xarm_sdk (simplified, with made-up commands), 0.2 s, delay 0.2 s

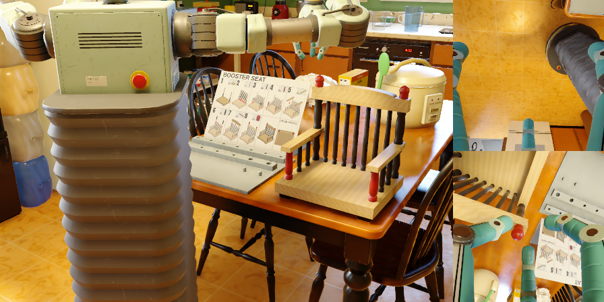R 322 -528 433, 0 0 -100, 68 73 0, 44, tips 0 -30 147, 26 15 147, -26 15 147. L 511 253 464, 0 0 -100, 0 -100 0, 142, tips 0 82 147, 71 -41 147, -71 -41 147. Base. Camera -1219 -295 712, 93 2 -36, 2 -100 -2
right.set_servo_cartesian([321.5, -527.9, 432.5, -180.0, -0.2, 136.9])
right.set_gripper_position(263)
right.move_thumb(0.0, -30.0, 146.6)
right.move_index(26.3, 14.6, 146.7)
right.move_middle(-26.1, 14.6, 147.0)
left.set_servo_cartesian([511.1, 253.2, 464.4, -180.0, 0.1, 0.0])
left.set_gripper_position(850)
left.move_thumb(0.0, 82.0, 146.6)
left.move_index(71.1, -41.0, 146.5)
left.move_middle(-71.1, -41.1, 146.5)
base.move(0.0, 0.0, 0.0)

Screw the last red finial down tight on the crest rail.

finish()
